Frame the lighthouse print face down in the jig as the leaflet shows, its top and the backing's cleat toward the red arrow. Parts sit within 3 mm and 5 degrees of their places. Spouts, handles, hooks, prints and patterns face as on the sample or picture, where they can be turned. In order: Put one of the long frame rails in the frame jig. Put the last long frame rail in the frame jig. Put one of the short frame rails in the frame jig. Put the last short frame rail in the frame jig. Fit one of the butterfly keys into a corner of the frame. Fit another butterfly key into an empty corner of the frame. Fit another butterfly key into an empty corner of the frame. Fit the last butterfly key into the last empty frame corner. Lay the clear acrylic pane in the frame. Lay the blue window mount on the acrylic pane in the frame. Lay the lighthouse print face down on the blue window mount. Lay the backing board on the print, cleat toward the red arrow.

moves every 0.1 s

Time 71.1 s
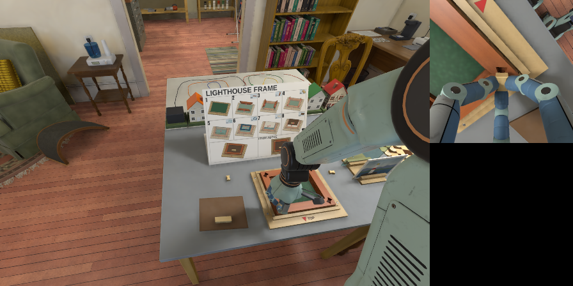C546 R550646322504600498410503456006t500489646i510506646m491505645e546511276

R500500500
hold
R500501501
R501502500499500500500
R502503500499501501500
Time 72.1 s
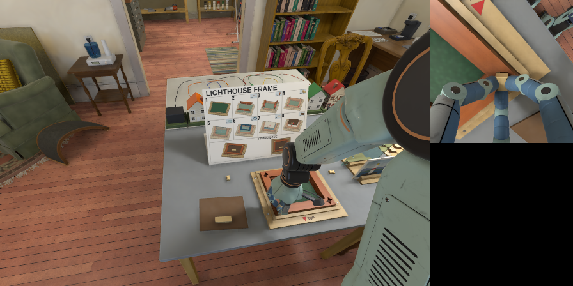C546 R551648322502600496409500458006t500489646i510506646m491505645e547512279

R500503500
Rm505498498
hold
hold
hold
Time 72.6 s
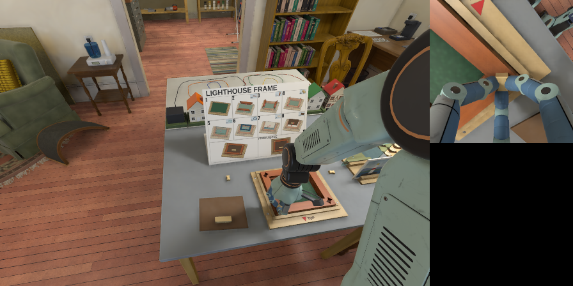C546 R551649322502600496409500458006t500489646i510506646m491505645e547512279

R500503500t500510495i488488491m507496496
R500504500t500512494i487486490m510495495
R500505500i486486489m510495494
Rt500509496i489490493m508496496
R500504500t500503499i496496498m502499499
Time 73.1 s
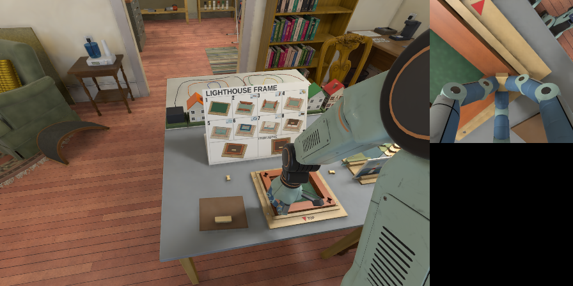C546 R551649323502600496409501458006t500489646i510506646m492505645e547512279

R500503500t500499500i501501500m499501500
R500502500t500496500i503502500m497502500
R500500500i503501500m497502500
R500494500
R500487500500501500500i501499500m502498501
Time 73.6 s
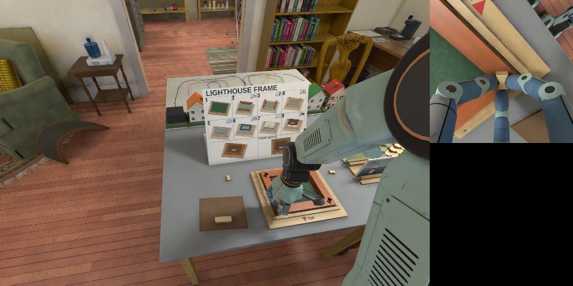C546 R551647322502600496409500458013t500486646i513508646m488507646e547512278

R500489499498507501500m502498501
R501496499496514502500t500499501
R501500499495517503500t500503499i495497498m504498498
R501500499495518503500t500513494i483490490m515491490
R501500498496518502500t500505500i497498500m501499500
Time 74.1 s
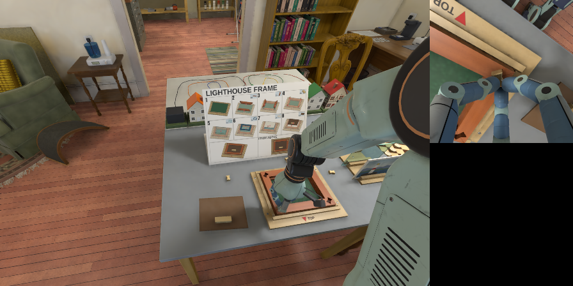C546 R551645322496599489401495485000t500491644i507503643m495503643e548512278

R502500498496518502500i500500503
R502500498495518503500t500498501i501501501m500501501
R501500499496516503500t500504498i493497497m507496497
R501502499497510502500t500504498i495498497m504498498
R500504499t500509496i489494494m510494494
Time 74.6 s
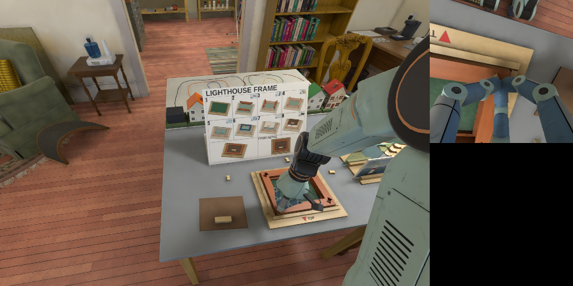C546 R552646321489598484401491511000t500491645i507504645m494503645e550513281

R500505500t500503499i496498498m503499498
R500506501t500501500i498499499m501500499
R500508501t500504499i494497497m506497497
R500511501t500507497i490494494m510494494
R500512501t500506497m509494495
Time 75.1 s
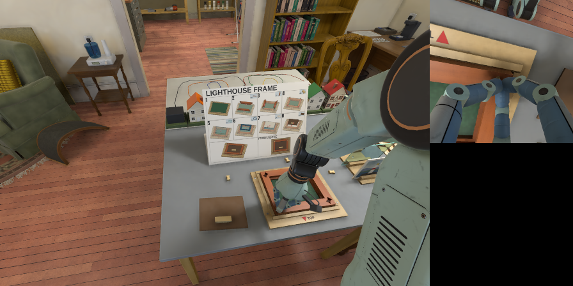C546 R552648321489598484401491511000t500494644i507504645m495505645e550514283

R500512500t500504498i491495495m508494495
R500512500i492495496m507494496
R500512500500500500500t500503499
Rt500503499i492494495m507494496
Rt500503499i491494494
R499504500t500499500i495496496m503496498
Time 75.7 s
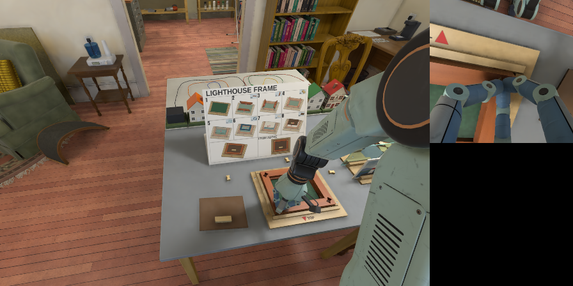C546 R552649322489598485401491511000t500495643i507505645m496505644e550515285

R499496499t500492502i503501499m495500501
R499490499t500488503i508504501m490504502
R499485499t500490502i508505502m490505502
R500485499m493504502
R500488499
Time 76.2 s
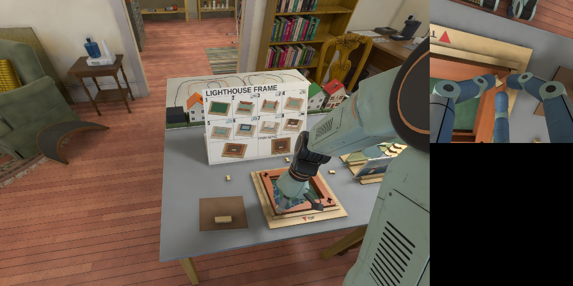C546 R552644321489598484401491511018t500482646i514508646m486509646e549512280

R500493500
hold
hold
hold
R496497504501501499500
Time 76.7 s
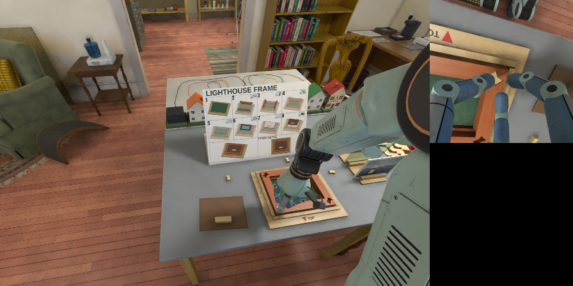C546 R551642321489598484401491511019t500482646i515509647m485509646e549512278

R490495509t500496500i504502500m496502500
R480498517502503499500
R473504524503504498500i503502500
R467507529504504497500
R464508530504505497500
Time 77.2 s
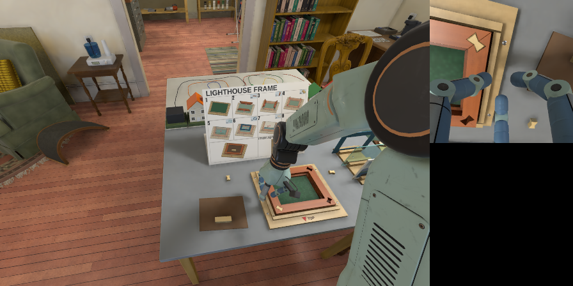C546 R538643332493599490402495517028t500478646i519511647m481511646e545514282

R463509532504505498500
R464509532504505498500
R463509532504505497500
R463508531504505497500
R466508529504505498500
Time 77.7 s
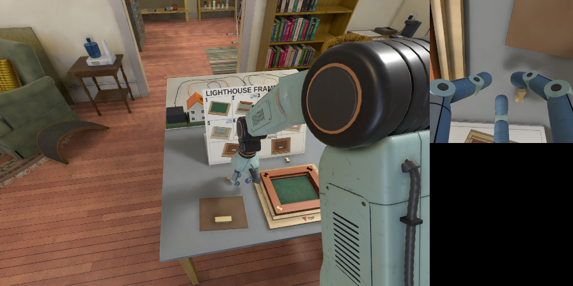C546 R519648350498600496403499526028t500478646i519511647m481511647e536521293

R469507527504504498500
R476506521503503499500
R483504515502502499500
R491502508
hold
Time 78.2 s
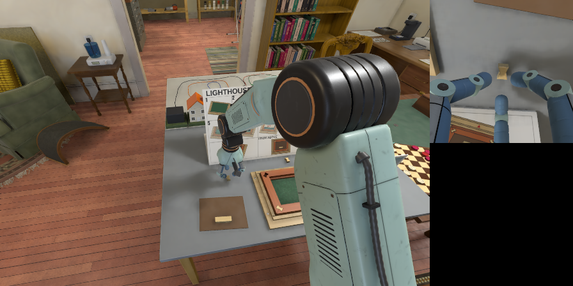C546 R509650358501600500405501530028t500478646i519511647m481511647e530527299

hold
hold
R499506499501506500500
R499511498501510501500
R500513498500507501500
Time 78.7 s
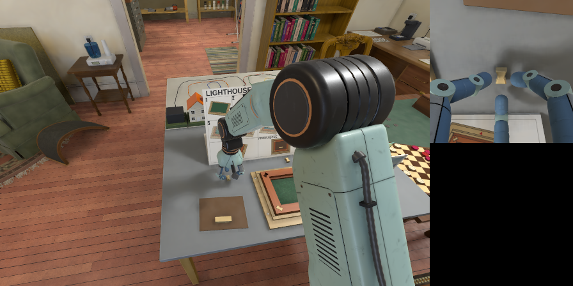C546 R509653357500600501408500538028t500478646i519511647m481511647e530528299

R500512500
R500509500t500503499i495497498m504497498
R500506500t500502500i498499500m502499500
Rt500502500i496498499m504498499
Rt500505498i494496497m507496497
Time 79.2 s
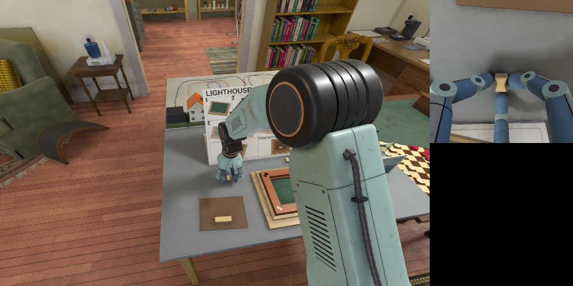C546 R509657357500600500408500539022t500480646i516509646m484509646e529530301

Rt500501500i498499500m501499500
Rt500503499i496498499m504498499
Rt500501501i500500502m500500502
Rt500502501i498499501
Rt500502501m501499501
Rt500503501i497498501m503498501
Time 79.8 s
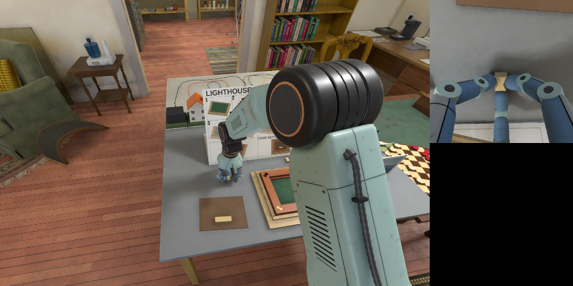C546 R509657357500600500408500539014t500484646i512507646m487507646e529530301

Rt500504500i497498500
Rt500505500i497498500m504498500
Rt500502499i497498498m502499498
Rt500504497i493495495m506497496
Rt500507496i489493493m509495494
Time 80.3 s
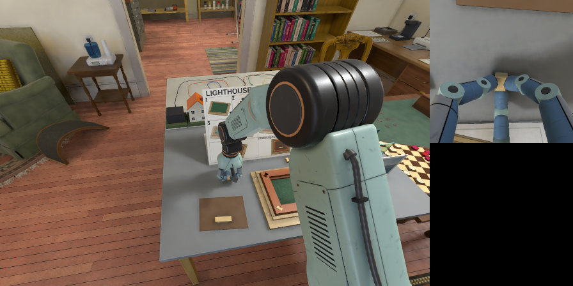C546 R509657357500600500408500539007t500486646i509506646m491505645e529530301

Rt500508496
Ri491493495m507496496
Ri492493495
hold
hold
R500492500500501500500
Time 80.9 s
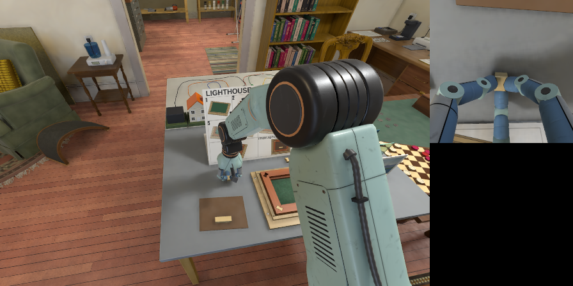C546 R509657357500600500408500539006t500487646i509506646m492505645e529530301

R501483500500504500500
R506476500499508500500
R513475500499512500500t500508496i492492494m506497497
R525481500499516500500
R536489500498517500500
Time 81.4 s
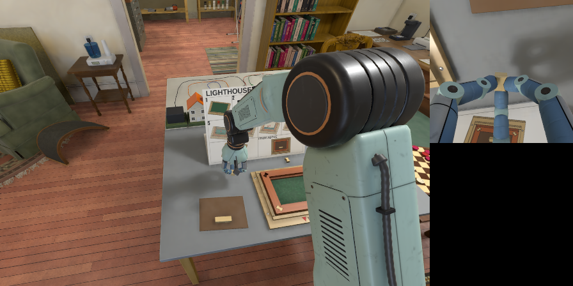C546 R515646358500600500416500554006t500487646i509506646m492505645e533524296

R541494500498517500500
R541496501498517500500
R541497500498518500500
R541498500498518500500i493491495
R537499500499516500500
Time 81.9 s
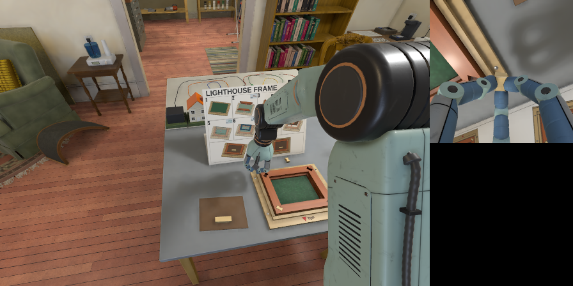C546 R536644358498600496438502579006t500487646i509506646m492505645e542523296

R534501501499514500500
R523506500499511500500
R512510500499508500500
R504508500m505497498
R501503500500501499500
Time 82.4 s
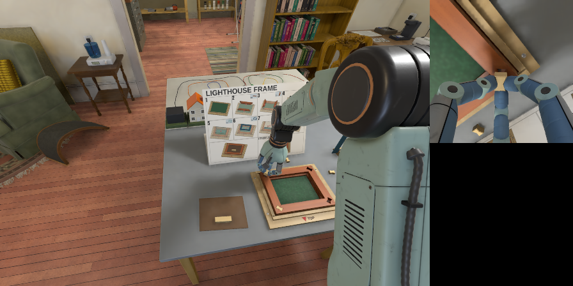C546 R547647358497600495453503588006t500487646i509505646m492505645e547524297

R500500500
hold
hold
hold
R500502500501501501500
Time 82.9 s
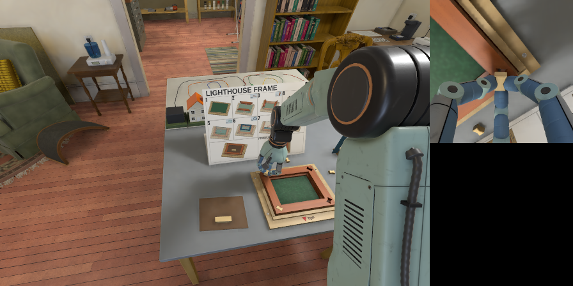C546 R547647358498600495453503588006t500487646i509505646m492505645e547524298

R499505500502502502500
R499505500
R500504500
R500504500t500509495i492490494m504498498
R500503500
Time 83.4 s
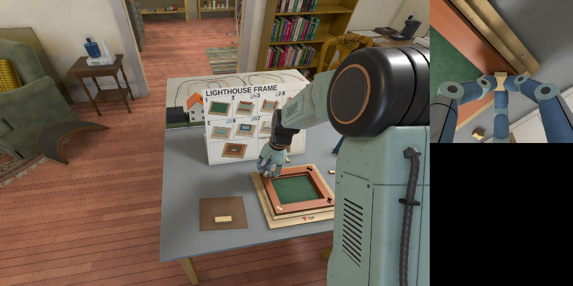C546 R547649358496600497455501589006t500487646i509505646m492505645e547525298

R500502500
hold
hold
R500502500t500513493i487488490m509494494
R500504500t500514493i486486489m511493493
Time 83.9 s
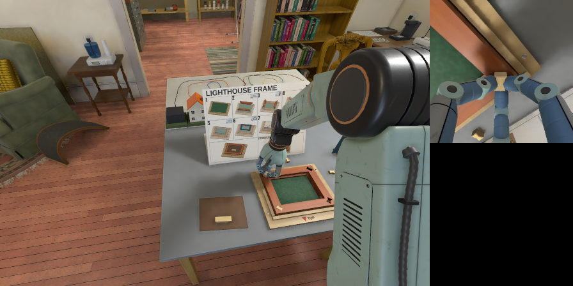C546 R547649358496600497455501589005t500487645i509505646m492504645e547525299

R500505500i485486488
Rt500511495i488490492m508495495
R499504500t500504499i496496498m503498499
R499502500t500499500i501501500m499501500
Rt500497500i503501500m497501500
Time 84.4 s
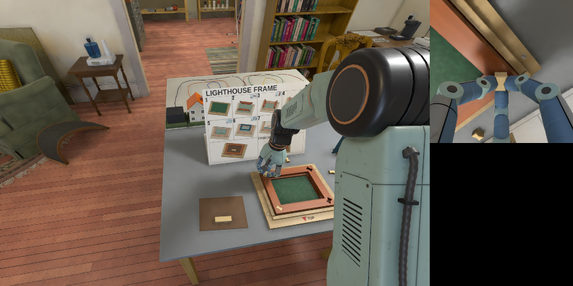C546 R547649358496600497455501589007t500487646i510506646m492505645e547525299

R500500500m498501500
R500493500
R500486500t500498502i502501501m501499502
R500488499499494498500t500507497i490495495m508495495
R499496498497487496500t500516492i479488487m519489487
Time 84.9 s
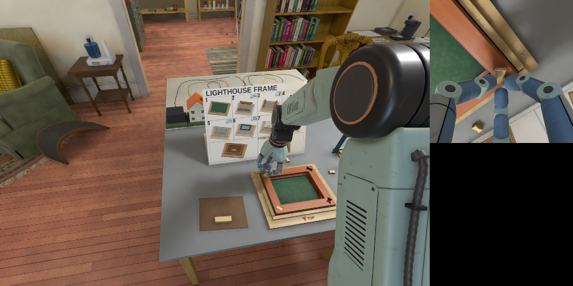C546 R547645358498600496449503586003t500487645i508505644m494503644e547523297

R499500498496484495500t500504501i498499501m500500501
R499500498496484494500i502502503
R499499498497485494500t500499503i502502503
R499500498497485494500t500505498i493497497m506497497
R499500497496484495500t500513492i483490489m517491489
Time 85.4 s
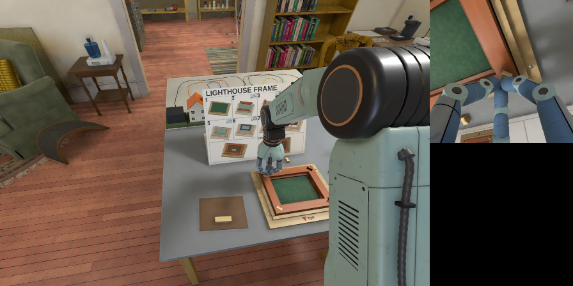C546 R547645356510599490427514567000t500491646i507504645m494503646e544524298

R499500498496485495500t500500501i501500501m499501501
R499502499498491497500t500499501
R499504500
R500505500m499501500
R500506500i500501500
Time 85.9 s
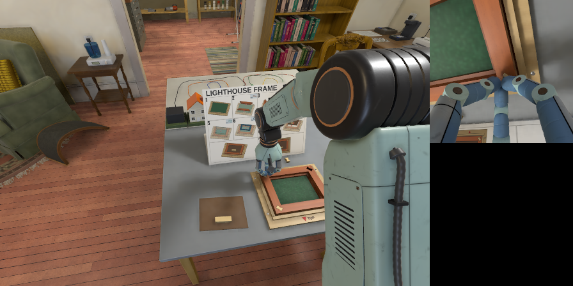C546 R546646356515598489421518558002t500491646i508504646m493504646e542525299

R500509500
R500511500m499501501
R501512499i501501501
R501514499m498502502
R502515499m497503503
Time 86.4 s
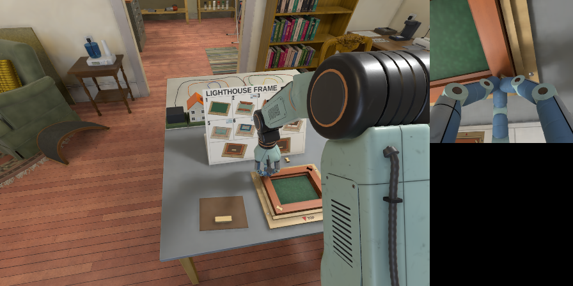C546 R546648357515598490421518558000t500490647i506502644m494502644e542526301

R502516498i503504503m497505504
R503517498i503505504m496506505
R503516498t500493500i510510505m489511505
R503509497i513512505m486513505
R503500497t500494500i515513506m484515506
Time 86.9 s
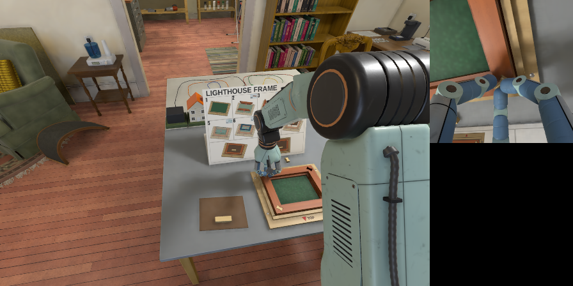C546 R546648356515598490421518558007t500484647i508505643m492505643e542526300

R502493499i517513507m483514507
R501488499i515510505m485511505
R501487499i501500500m498500500
R501488499i495495498m505494498
R500493501m507493498
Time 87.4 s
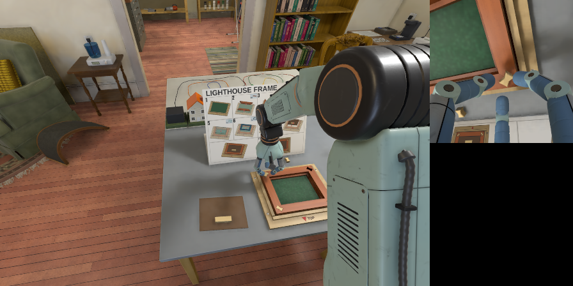C546 R547642356515598489421518558026t500482647i519512648m480512648e542524297

Ri495496498
R500500500m503498499
hold
Rt500505500i495497500m506497500
R501504499500499499500m505497500
R501507499t500505500i496497500m505497500
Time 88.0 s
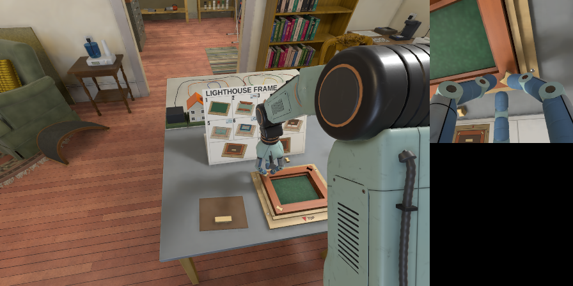C546 R547643356516598489421519558014t500486647i513508647m487508647e542524297

R500509500t500505500i495497500m505497500
R500510500t500506497i493495496m508495496
R500509500t500502500i497498500m503498500
R499508500i499499500
R499507500m499501501
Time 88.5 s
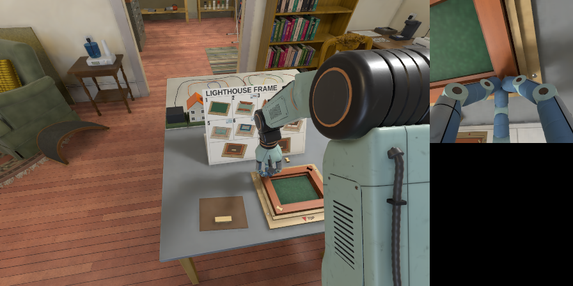C546 R547647356516598489421519558002t500490646i508504646m493504646e542526299

R500507500499499500500
R500508500
R501509500i501502501
R501509499i501503502m498504502
Ri501504502m498505502
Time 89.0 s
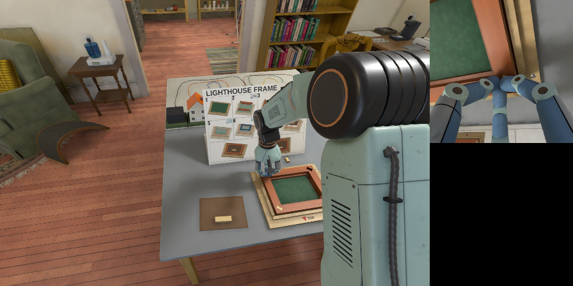C546 R546648356516598489420519557001t500490647i508502645m493502645e542526300

Ri501505503m498506503
Rm498506503
Ri502506504m498507504
R502510499m497507504
R502512499i503507504
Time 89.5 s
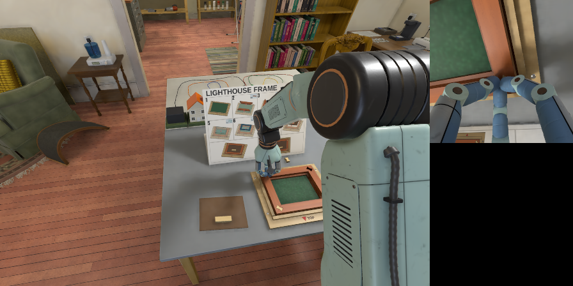C546 R546648356516598489420519557001t500490647i507503645m493502645e542526300

R502514499m497508504
R501513500i504507504m496508504
R501512500
Ri505508504m496509504
Ri505509505
Rm495510505
Ri505510505m495511505
R501513500i506510505m494511505
R501514500i506511505
R501515500m494512505
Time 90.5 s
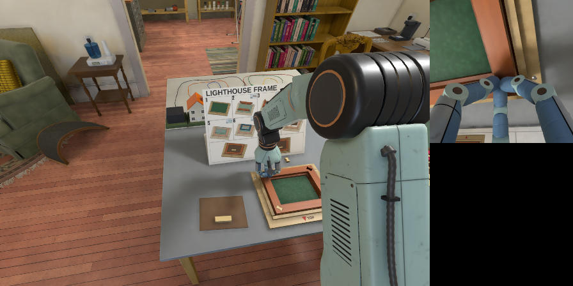C546 R547649356516598489420519557001t500490647i507502645m493502645e542527301

R501513499t500495499i512515505m488516505
R501506499t500492499i516518505m484519505
R501498500t500493500i518518505m482519505
R499491501i519516505m482517505
R499487500i513509503m485512503
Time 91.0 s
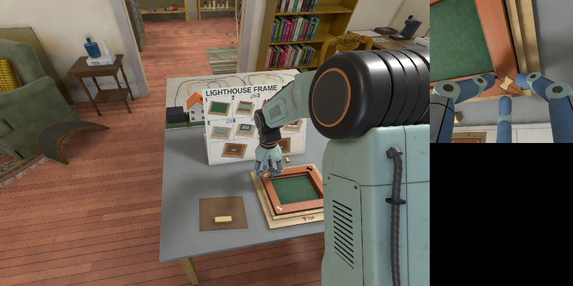C546 R547646355516598489420520557035t500482647i522519649m478520649e542526299

R500486500i502498500m498498500
R500488500i493491498m507490498
R500493500i491490497m509488497
Rm508492498
Ri496496499
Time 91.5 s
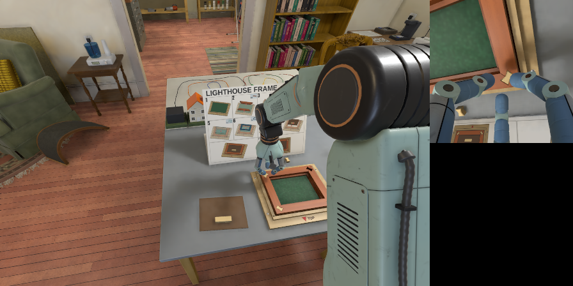C546 R547642355516598489420520557022t500482647i517511647m483510647e542524297

Ri498498499m502498499
R501500500500501500500
R503496502501503500500
R507493506501506500500t500496500i504502500m496502500
R514496511501510499500
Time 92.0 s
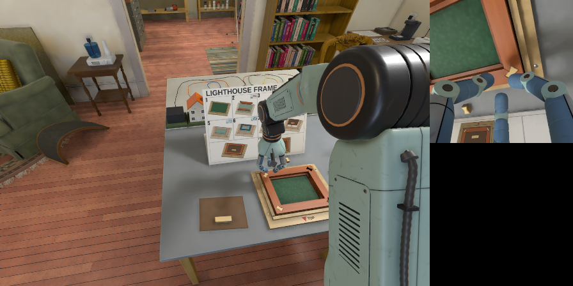C546 R549640357515598489424519562023t500480647i517510646m483510647e543523297

R521500516502513499500
R526502521503516500500
R528503522503517500500
R529504522502518499500
R528504522502518499500
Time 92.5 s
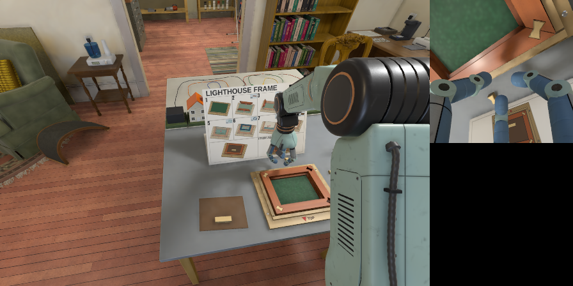C546 R563642369513598488447517583028t500478647i519511647m481511647e549529304

R529504522503518499500
R528505522503518499500
R525509519503517499500
R520514516503515500500
R511515509503511500500
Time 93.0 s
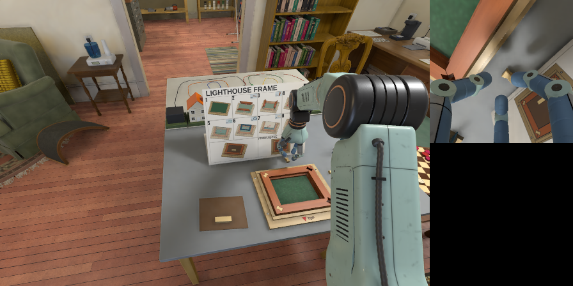C546 R576647379510599489475513596028t500478647i519511647m481511647e556539312

R503514503502508499500
R500508500501505499500
hold
R500500500
hold
R500501500500499501500
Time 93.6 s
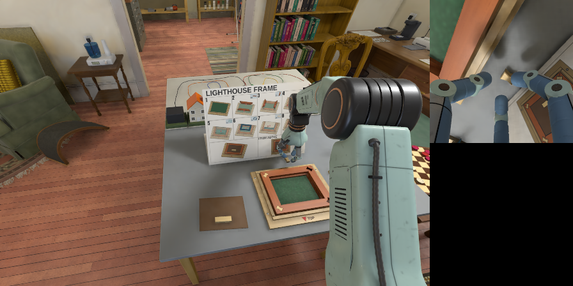C546 R576650379510599489481512597028t500478647i519511647m481511647e557541313

R500507500502499505500
R501513500503498508500
R501514500502499506500
R500513500t500502500i499499500m501499500
R500510499t500505498i495497498m505497498
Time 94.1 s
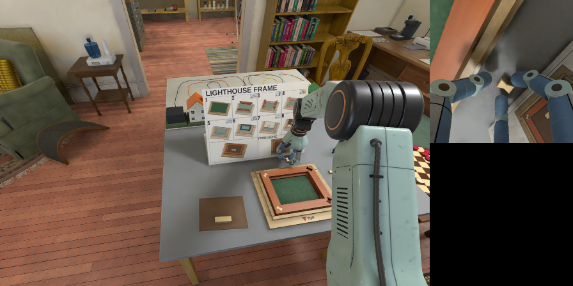C546 R576655379502600492479508597028t500478647i519511647m481511647e559543314

R500506500t500501500i499500500m501500500
Rt500504498i496498498m505497498
Rt500499501i501500501m499500501
Rt500504501i497498501m503498501
Rt500503501
